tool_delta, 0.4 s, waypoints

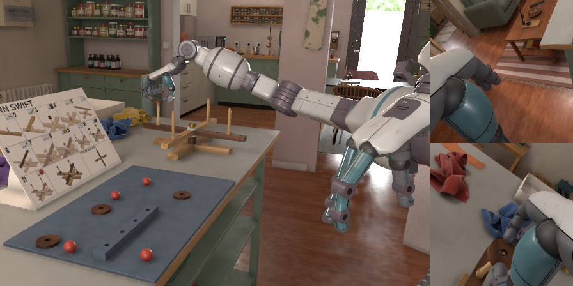R -229 299 1601, -6 100 -4, -97 -5 24, 24, tips 25 28 134, 25 88 136, 9 55 79. L 236 241 515, 0 100 0, 90 0 44, 119, tips 21 14 152, 30 -130 154, 6 -130 154. Base. Camera 1331, 1 28 96, 100 -3 0

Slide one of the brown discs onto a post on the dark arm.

R500500510500500500485t500521492i504477489m500500500 L500500500
